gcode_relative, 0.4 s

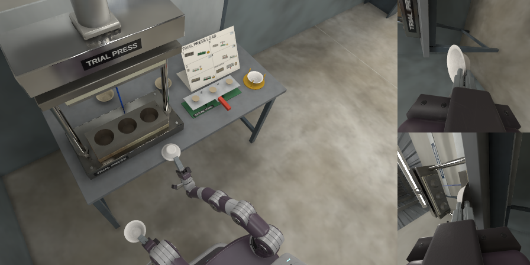R 684 -89 801, 80 1 60, 60 1 -80, 6. L 424 278 745, 82 20 -54, -53 -11 -84, 7. Base. Camera 110 263 2209, 39 -34 -85, -57 -82 7

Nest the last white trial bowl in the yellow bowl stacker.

T1 G91 G1 X0.0 Y0.5 Z6.9 A0.0 B0.0 C0.0 S0.0
T2 G91 G1 X0.0 Y0.0 Z0.0 A0.0 B0.0 C0.0 S0.0
